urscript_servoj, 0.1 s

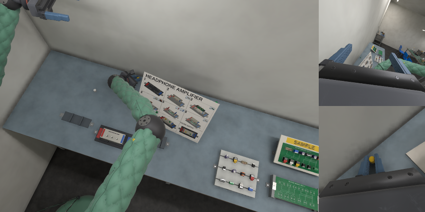R joints 81 15 -122 63 38 -63 -66, 1038 -147 17, 65 -41 -64, -54 -84 0, 16. L joints 62 20 -24 90 -79 65 -25, 894 26 660, 15 -99 -7, -98 -16 14, 110. Torso joints 795. Camera 374 -404 1230, 39 5 -92, 26 -96 5
servoj([1.4091, 0.2576, -2.1239, 1.1047, 0.6716, -1.0925, -1.1553]) # right
rq_move(217) # right
servoj([1.0819, 0.3481, -0.4276, 1.5759, -1.3757, 1.1386, -0.4288]) # left
rq_move(0) # left
set_torso([0.795])

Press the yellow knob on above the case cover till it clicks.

servoj([1.4155, 0.2625, -2.1218, 1.1152, 0.6730, -1.0979, -1.1572]) # right
rq_move(238) # right
